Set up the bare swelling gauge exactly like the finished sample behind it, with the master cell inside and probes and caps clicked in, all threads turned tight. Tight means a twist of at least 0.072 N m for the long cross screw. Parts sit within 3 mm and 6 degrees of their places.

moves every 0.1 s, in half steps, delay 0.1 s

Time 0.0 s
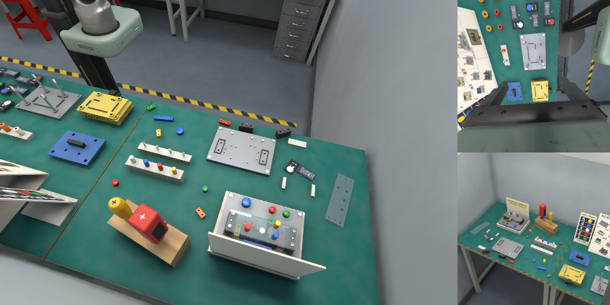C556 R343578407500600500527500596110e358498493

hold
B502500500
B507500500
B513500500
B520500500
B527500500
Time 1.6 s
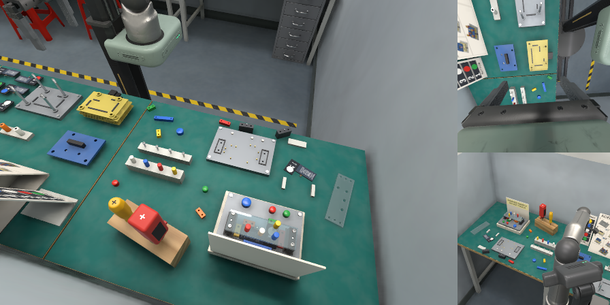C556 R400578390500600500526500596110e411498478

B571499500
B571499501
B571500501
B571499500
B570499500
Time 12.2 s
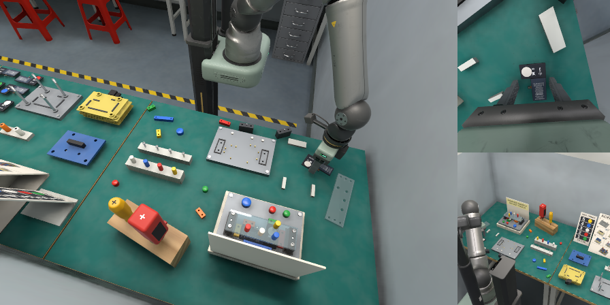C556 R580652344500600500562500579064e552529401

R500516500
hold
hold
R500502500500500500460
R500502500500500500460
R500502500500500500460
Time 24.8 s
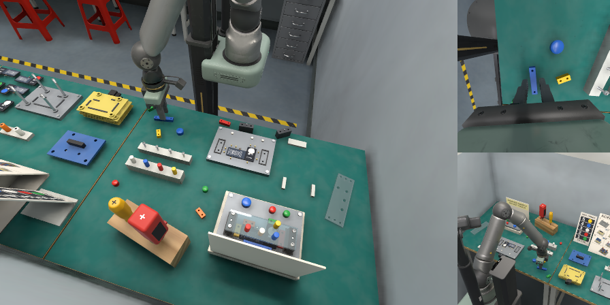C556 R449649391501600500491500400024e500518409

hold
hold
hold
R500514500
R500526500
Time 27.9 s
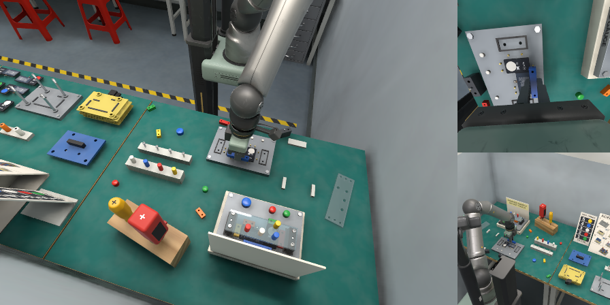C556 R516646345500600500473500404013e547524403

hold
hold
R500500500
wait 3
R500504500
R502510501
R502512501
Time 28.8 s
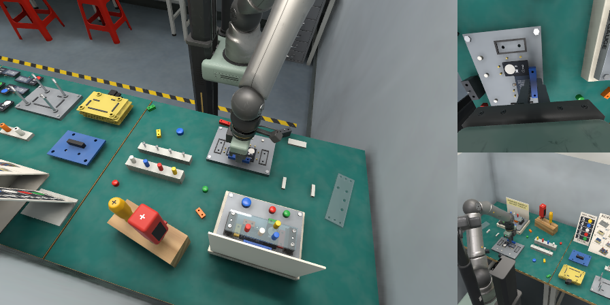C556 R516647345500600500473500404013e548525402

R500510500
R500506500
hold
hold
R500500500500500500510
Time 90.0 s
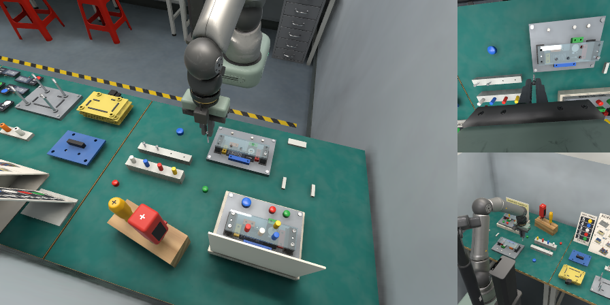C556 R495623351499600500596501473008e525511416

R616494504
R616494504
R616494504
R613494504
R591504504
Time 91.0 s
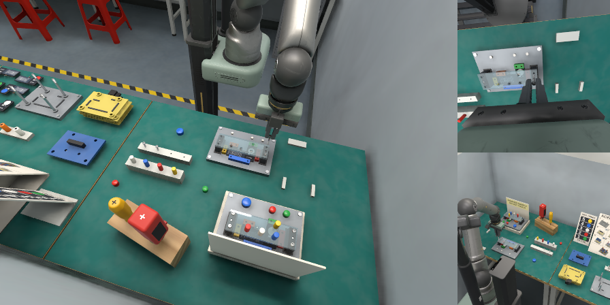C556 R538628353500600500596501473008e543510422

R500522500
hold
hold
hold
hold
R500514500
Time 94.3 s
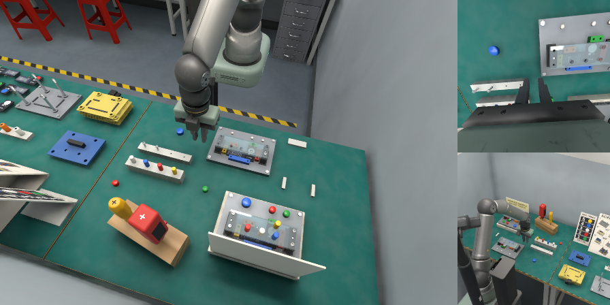C556 R482633353500600500596500473018e521514410

R387504498
R389506499
R398510501
R430526500
R464544500
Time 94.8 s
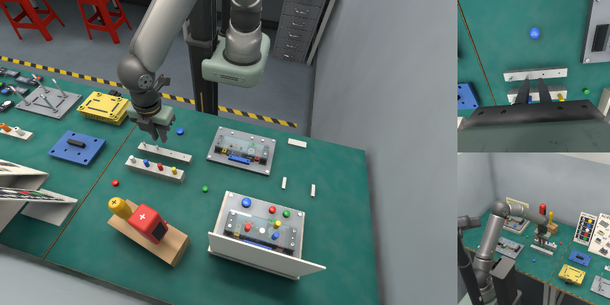C556 R453635353500600500596500473018e506521404

R487546498
R496536499
R500518500
hold
hold
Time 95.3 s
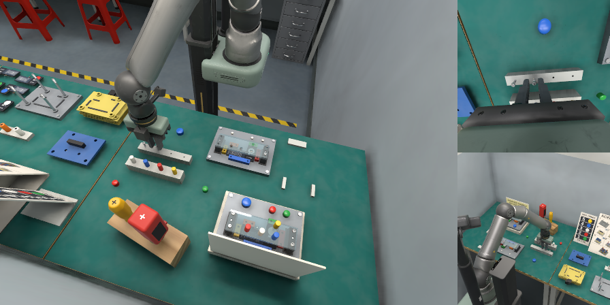C556 R450644353500600500596500473018e501526399

hold
R500500500500500500482
hold
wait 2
R500496500
R500478500
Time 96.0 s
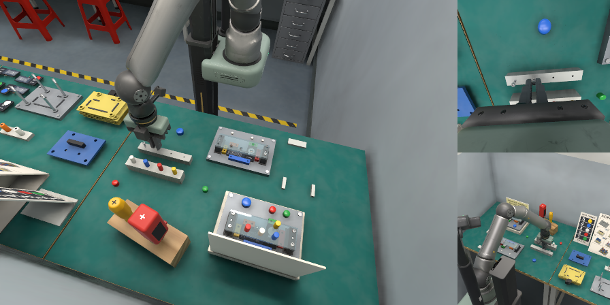C556 R450644353500600500596500473008e501526400

R501454498
R502434501
R507426500
R538436501
R572454505
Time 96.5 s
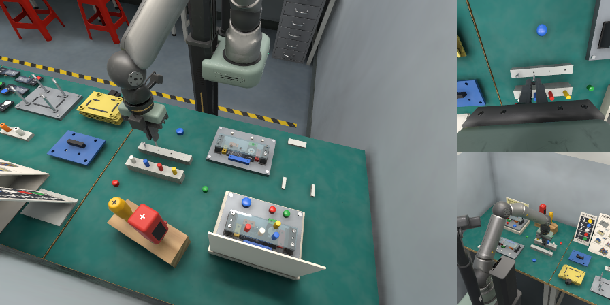C556 R451630353500600500596500473008e504520405

R598474506
R609486507
R614490507
R614490507
R609492507
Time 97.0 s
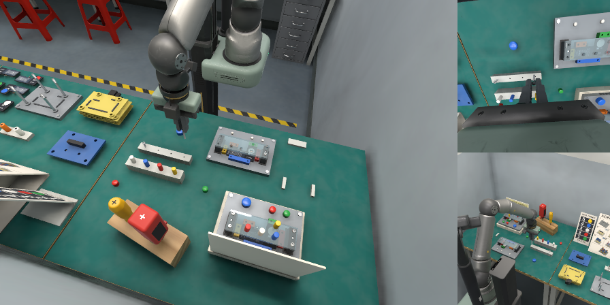C556 R477623355499600500596501473008e518511415

R600494505
R570510504
R535528502
R513534499
R504530501
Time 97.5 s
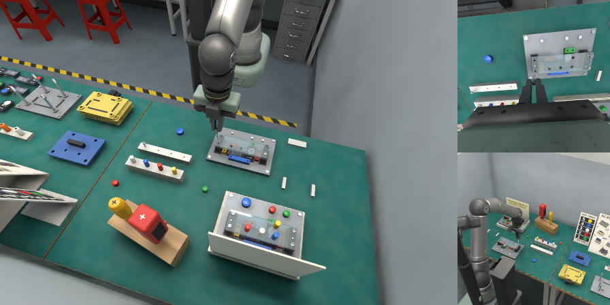C556 R498625356499600500596501473008e527508420

R500528500
R498526499
hold
R500504500
hold
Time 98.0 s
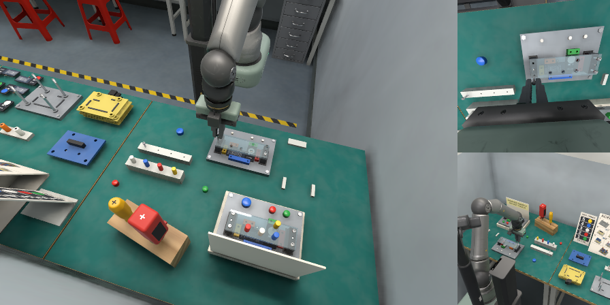C556 R499631356500600500596500473008e527511416

hold
R500514500
R500528500
R501532498
R503528499
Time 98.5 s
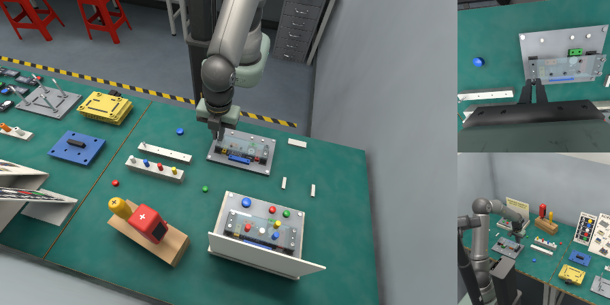C556 R499635356500600500596500473008e527512414

R502522501
R500516500
R500510500
hold
hold
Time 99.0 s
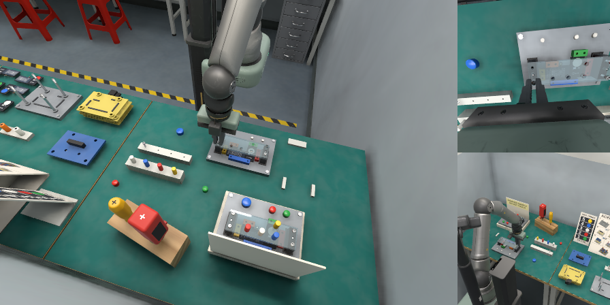C556 R499640356500600500596500473008e526514410

R500498500500500500510
hold
hold
hold
R500498500
R497480501
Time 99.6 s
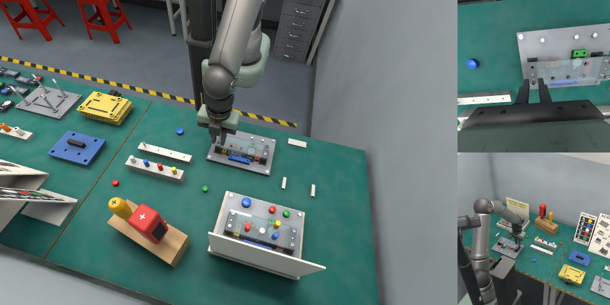C556 R499640356500600500596500473018e527514410

R490460500
R463452501
R432458500
R408480500
R396500500
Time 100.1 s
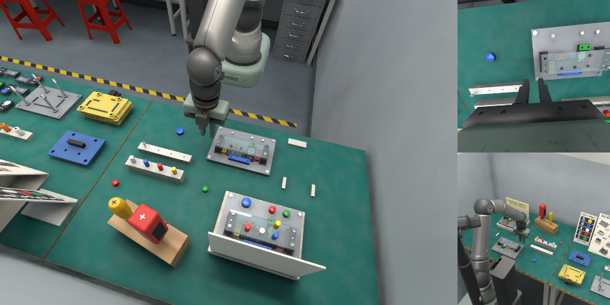C556 R489630356500600500596500473018e524511415

R389510499
R388510501
R390510502
R391510501
R391512501
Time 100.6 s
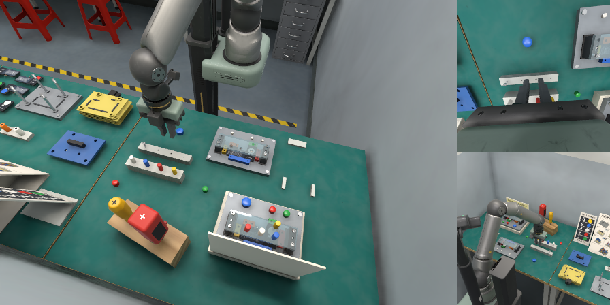C556 R458632356500600500596500473018e509517408

R400516502
R432532500
R467546499
R488544499
R497532501
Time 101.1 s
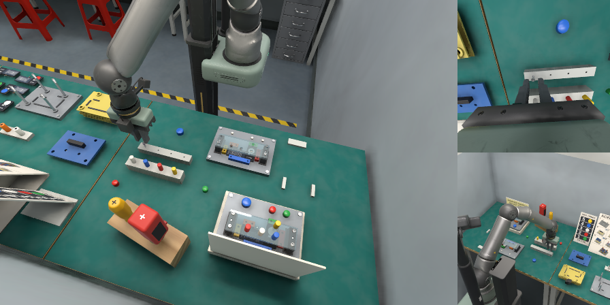C556 R439641356500600500596500473018e496526402

R500518500
hold
hold
hold
R500500500500500500482
hold
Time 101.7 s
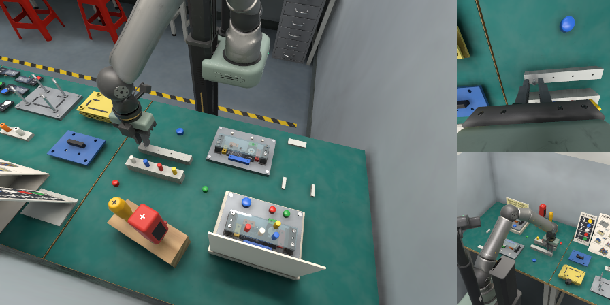C556 R439644356500600500596500473018e494528400

hold
R500500500
R500488500
R500466500
R500442500
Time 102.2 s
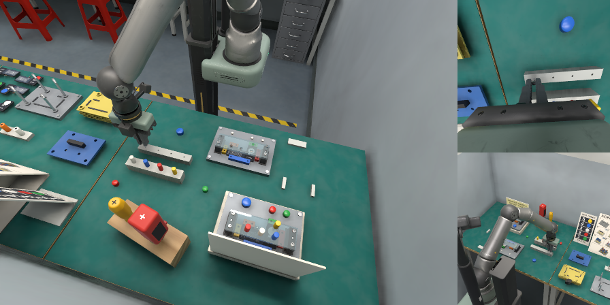C556 R439643356500600500596500473008e495528400

R502426501
R521426502
R554444506
R585464510
R605482513
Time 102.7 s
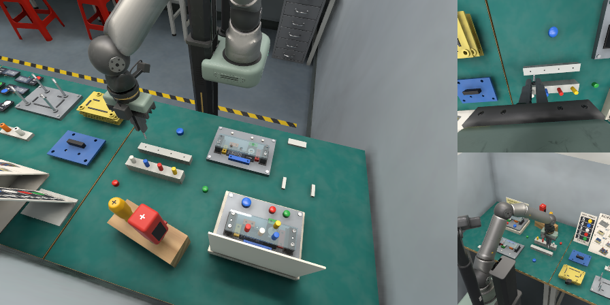C556 R445626357500600500596500473008e502519408

R614492514
R616494514
R615492513
R615492513
R612492513
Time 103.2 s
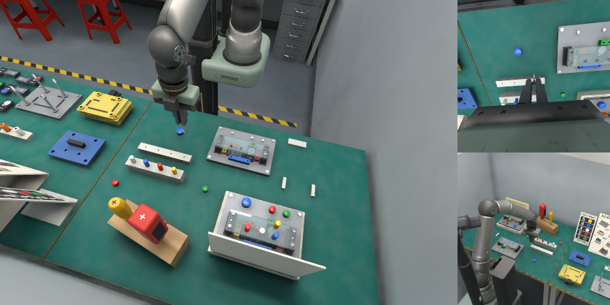C556 R475622360499600500596501473008e517509419

R609492514
R587504511
R553526507
R523536501
R507534500
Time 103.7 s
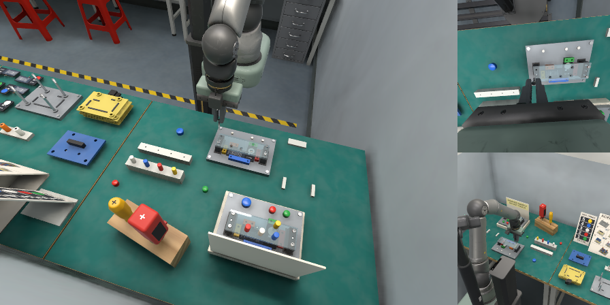C556 R500623363499600500596501473008e526505426

R500530500
R500528500
R500520500
hold
hold
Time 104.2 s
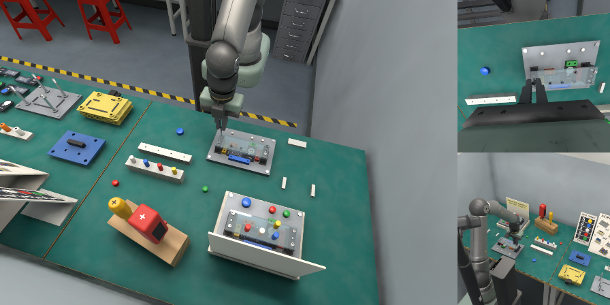C556 R501631363500600500596500473008e527508421

hold
R501514498
R501528498
R500532500
R500528500
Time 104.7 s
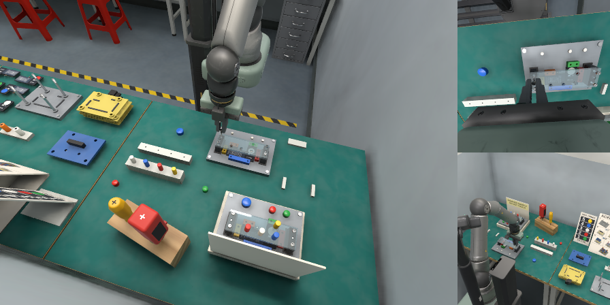C556 R501635363500600500596500473008e527509419

R500522500
R502518501
hold
hold
R500500500
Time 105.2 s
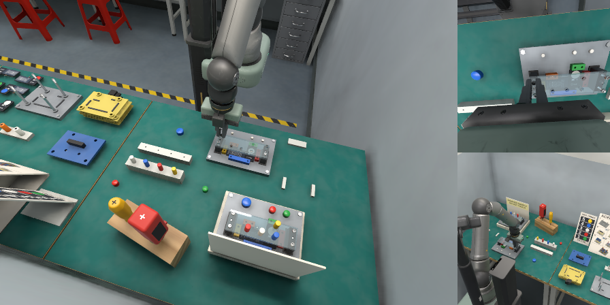C556 R501640363500600500596500473008e526511415

hold
R500500500500500500510
hold
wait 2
R498496499
R498478496498500499500
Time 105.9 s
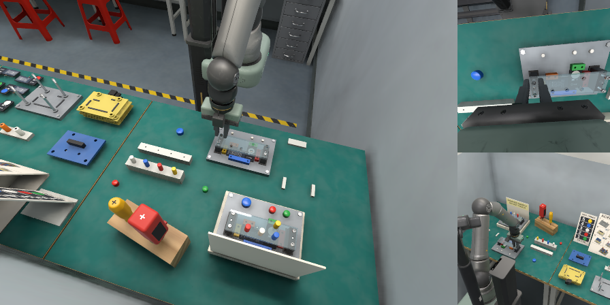C556 R501640363500600500596500473018e526511415

R494458484496502499540
R481452450488504504540
R467454417481506506518
R459458400478510507500
R456458395476510508500
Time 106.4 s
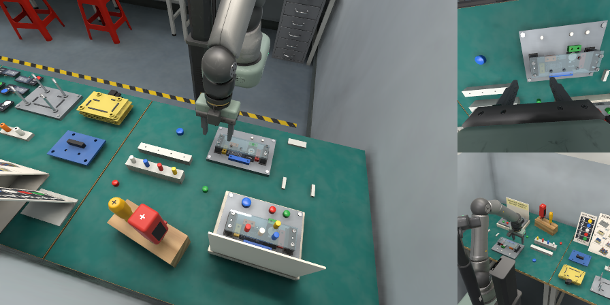C556 R497630353497600492595500470066e526509418

R457460393474508509500
R455460392476510510500
R455460392476510510500
R455458392476510510500
R454458394475510512500
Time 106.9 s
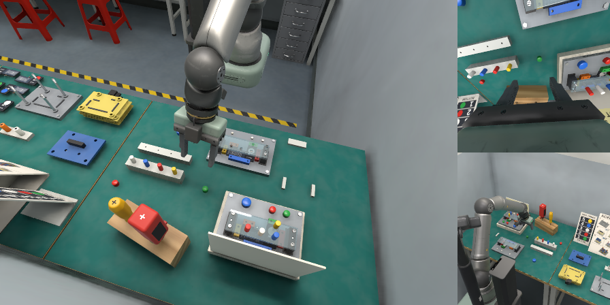C556 R485619323488595471592500461066e525515410

R456460395475508512500
R456460397476508510500
R458464406477508509500
R471484432483506508500
R484504460491504506500
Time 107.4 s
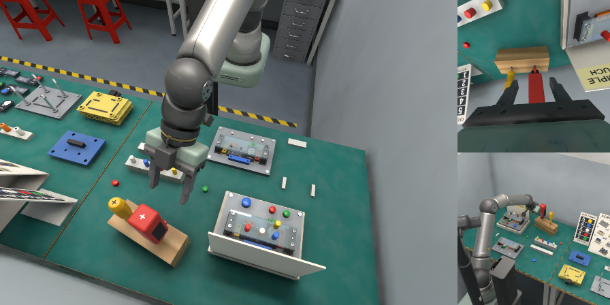C556 R473608295476585453589500454066e524524399

R492508483495502504500
hold
hold
hold
hold
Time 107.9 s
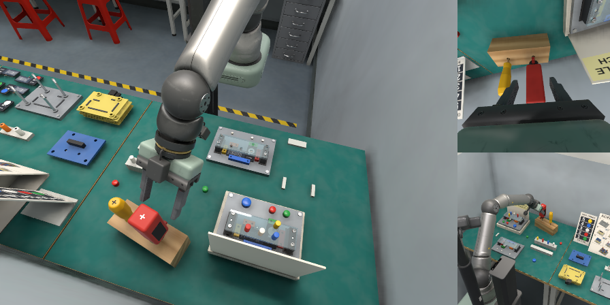C556 R471608290472582450588500452066e524527395

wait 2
R491510484
R484522467
R479528459
R481526460
R482520466
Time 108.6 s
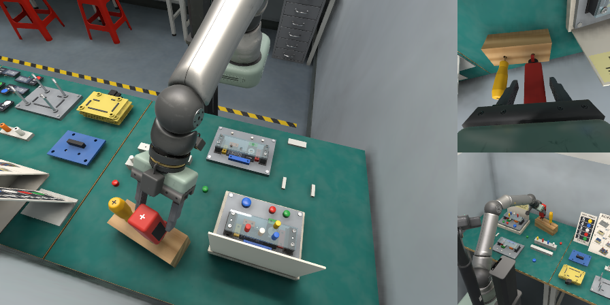C556 R468612284472582450588500452066e521533390

R486516474
R492506487
R498502496
hold
hold
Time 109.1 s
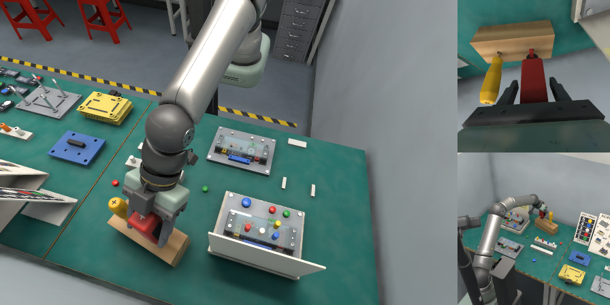C556 R465616279472582450588500452066e518540386

R500500500500500500460
R500500500500500500460
R500500500500500500460
R500500500500500500490
R500496500500500500490
R500476500500500500490
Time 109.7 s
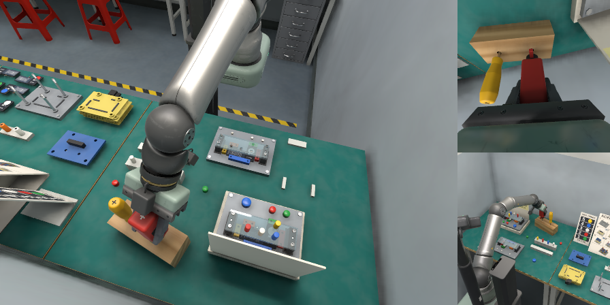C556 R465616279472582450588500452042e518540386

R500450500
R500426500
R500414500
R502408504
R505414513
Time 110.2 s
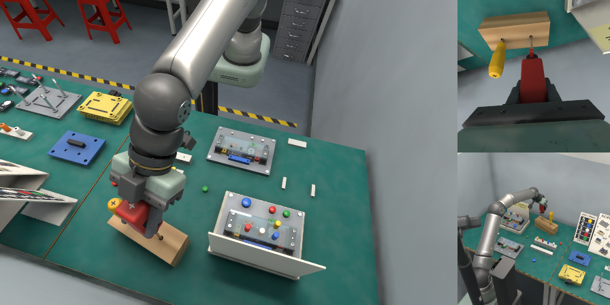C556 R465599279473582450588500452042e518536389

R520446545
R536480582
R546500604
R548508608
R548514608
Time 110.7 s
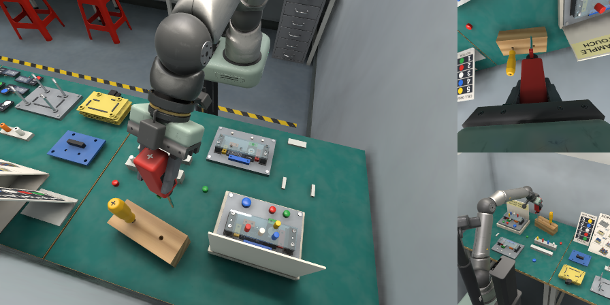C556 R473590297472582449588500452042e525520403

R548514610
R547514609
R548512608
R546512606
R546512604
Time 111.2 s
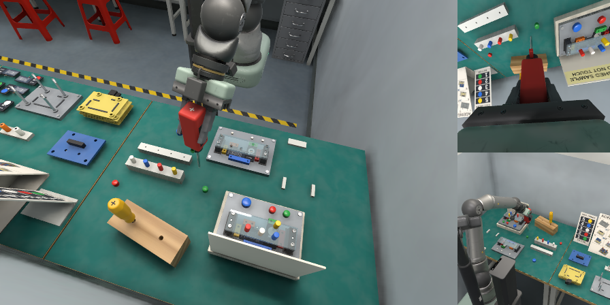C556 R486594327473582449588500452042e532505428

R541512593
R537510584e480480579
R530512569e468484565
R521520548e479492534
R512522525e496498509
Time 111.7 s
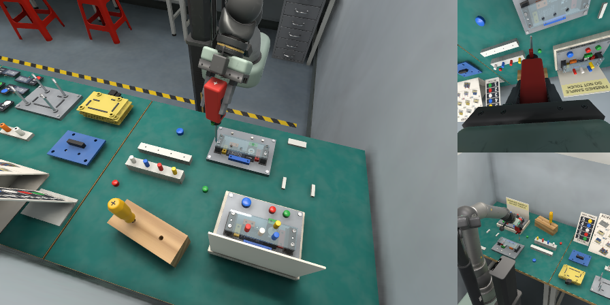C556 R496598350473582449588500452042e529498451

R505512511e502500501
Re500502500
hold
hold
hold
hold
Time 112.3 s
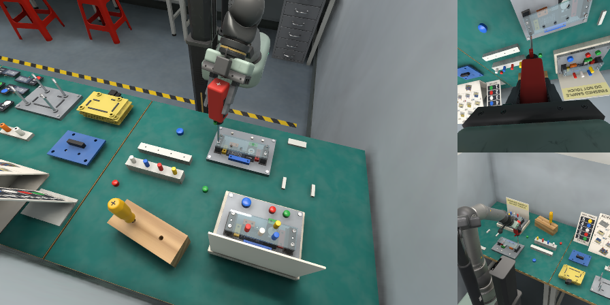C556 R497600352472582450588500452042e529498452

hold
R500506500
R500516500
R500520500
R498518499
hold
